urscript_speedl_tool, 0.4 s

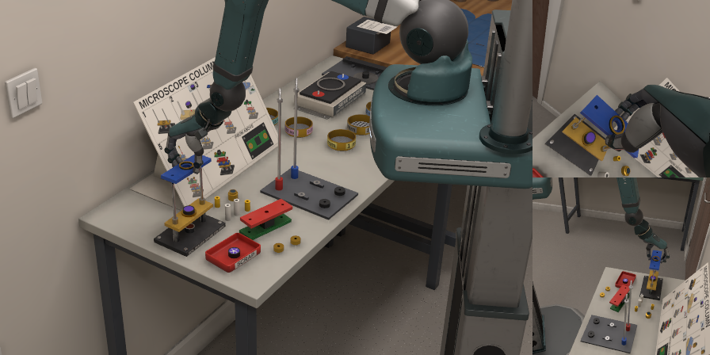R -182 1026 1708, 0 100 0, -82 0 57, 39, tips 15 19 124, 24 73 125, 6 73 126. Base. Camera 1220, 0 53 85, 100 0 0

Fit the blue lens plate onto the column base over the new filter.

speedl(in_tool([0.000, 0.000, 0.022, 0.00, 0.00, 0.00]), a=5)
rq_move(190)
set_thumb([0.000, 0.000, 0.000])
set_index([0.000, 0.000, 0.000])
set_middle([0.000, 0.000, 0.000])
set_base([0.000, 0.000, 0.000])
